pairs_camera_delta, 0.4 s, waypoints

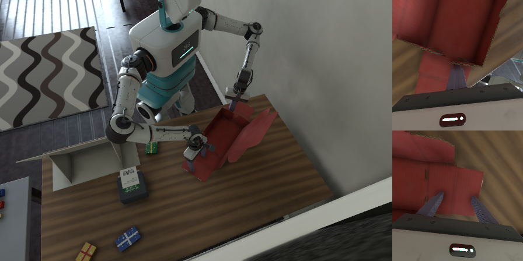R 9 164 1105, 7 59 81, -58 68 -45, 90. L 201 -101 1268, -17 67 72, -98 -19 -5, 0. Base. Camera 1042, 3 -52 -85

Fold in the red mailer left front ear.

R: position x=+0 y=+4 z=+7 rotation rx=+0.0 ry=-0.1 rz=-0.2 grip=+1 | L: position x=-36 y=+33 z=-20 rotation rx=+5.9 ry=-1.1 rz=+2.8 | base forward=+0 left=+0 turn_left=+0.0
